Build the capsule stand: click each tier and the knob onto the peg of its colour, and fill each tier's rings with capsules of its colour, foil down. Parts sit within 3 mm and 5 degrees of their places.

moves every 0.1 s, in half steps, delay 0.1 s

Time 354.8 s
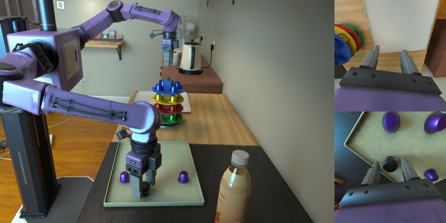C523 R485619392500600500549500587054e403544389 L500567568500600500527500596055e428506612

R500500500500500500470
hold
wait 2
R499496503
R501480518
R504460537
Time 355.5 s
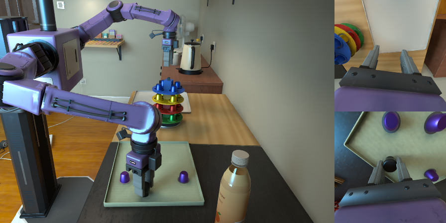C523 R485619392500600500549500587033e403544389 L500567568500600500527500596055e428506612

R508440568
R512428593
R515422615498504501500
R517422625500506500500
R516424632500510500500
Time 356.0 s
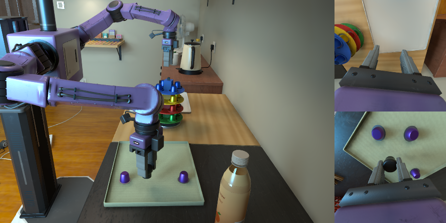C523 R486609404500600500549500587033e404542389 L500567568500600500527500596055e428506612

R517426634500510500500
R516428635500512500500
R517428637500512500500
R517430637500512500500
R515432638503512501500
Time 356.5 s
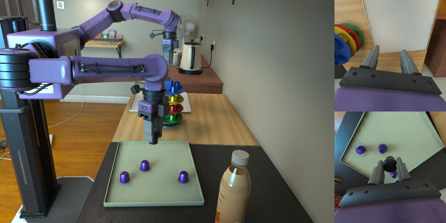C523 R490595429500600499555501583033e414535393 L500567568500600500527500596055e428506612

R515434638503514501500
R516434640503514501500
R518434639500514500500
R516434640500514500500
R517436641500514500500e569462580
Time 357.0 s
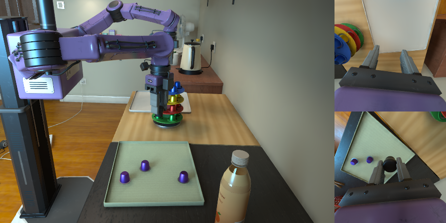C523 R493582454500600500562500578033e427525403 L500567568500600500527500596055e428506612

R517438641502512499500
R517438641502512499500
R519438640502512499500
R517440641500512500500
R517442641500512500500
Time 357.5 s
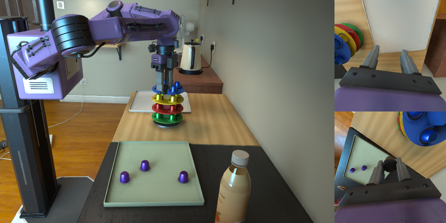C523 R496571480500600500569500573033e439518419 L500567568500600500527500596055e428506612

R516446640500512500500
R516450635502512499500
R514462617502510499500
R510474594
R507486561
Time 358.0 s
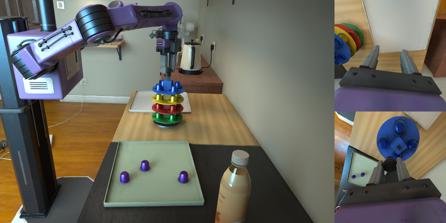C523 R499561506499600499574501567033e447512441 L500567569500600500527500596055e428506612

hold
hold
hold
hold
hold
